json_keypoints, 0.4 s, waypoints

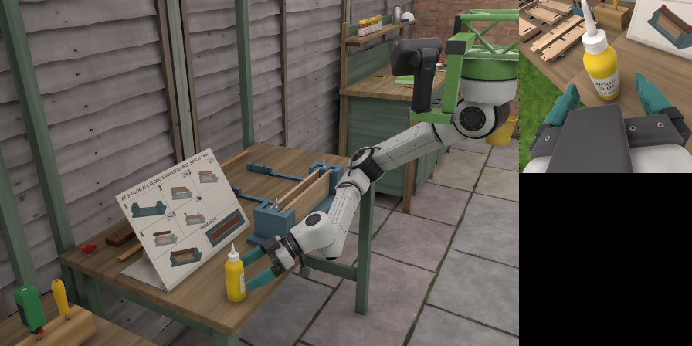R 797 435 69, 63 64 -44, 71 -71 0, 94. Base. Camera 220 1288 800, 48 -78 -39, -86 -51 -4
{"arm": {"points": [721.1, 359.0, 122.3, 756.8, 475.4, 69.3, 837.5, 394.9, 69.4]}, "base": [0.0, 0.0, 0.000]}

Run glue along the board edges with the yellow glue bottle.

{"arm": {"points": [752.2, 390.3, 101.0, 787.9, 506.8, 48.0, 868.6, 426.3, 48.1]}, "base": [-0.2, 0.1, 0.000]}
